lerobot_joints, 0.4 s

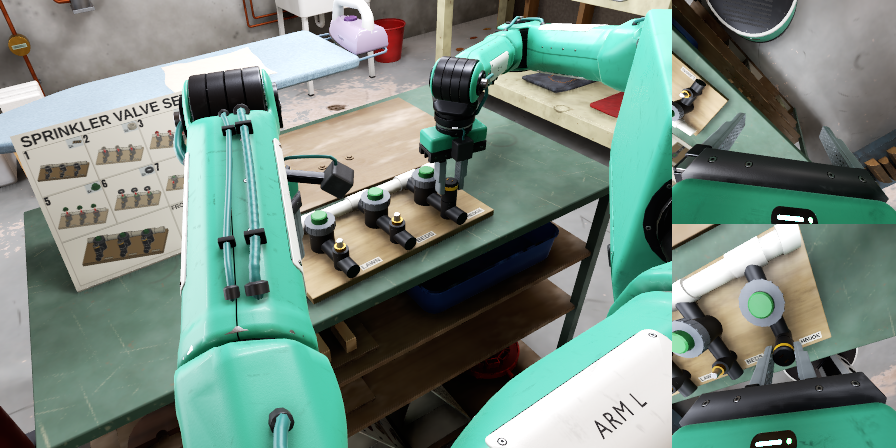R joints 70 51 -73 136 -98 100 132, 395 -187 91, 1 0 -100, -76 -65 0, 29. L joints 104 59 -87 115 103 -100 58, 500 286 240, 0 0 -100, 0 100 0, 110. Torso joints 515. Base. Camera 245 624 629, 35 -71 -61, -92 -38 -8
{"right_j1.pos": 70.5, "right_j2.pos": 50.6, "right_j3.pos": -73.4, "right_j4.pos": 136.1, "right_j5.pos": -98.4, "right_j6.pos": 99.8, "right_j7.pos": 132.1, "right_grip.pos": 26, "left_j1.pos": 103.6, "left_j2.pos": 59.0, "left_j3.pos": -86.7, "left_j4.pos": 115.4, "left_j5.pos": 102.9, "left_j6.pos": -100.4, "left_j7.pos": 57.8, "left_grip.pos": 100, "t1.pos": 515.2, "forward.pos": 0.0, "left.pos": 0.0, "turn_left.pos": 0.0}

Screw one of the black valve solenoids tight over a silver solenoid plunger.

{"right_j1.pos": 69.5, "right_j2.pos": 50.8, "right_j3.pos": -72.6, "right_j4.pos": 136.2, "right_j5.pos": -98.7, "right_j6.pos": 99.6, "right_j7.pos": 158.5, "right_grip.pos": 35, "left_j1.pos": 103.6, "left_j2.pos": 59.0, "left_j3.pos": -86.7, "left_j4.pos": 115.4, "left_j5.pos": 102.9, "left_j6.pos": -100.3, "left_j7.pos": 57.8, "left_grip.pos": 100, "t1.pos": 515.6, "forward.pos": 0.0, "left.pos": 0.0, "turn_left.pos": 0.0}
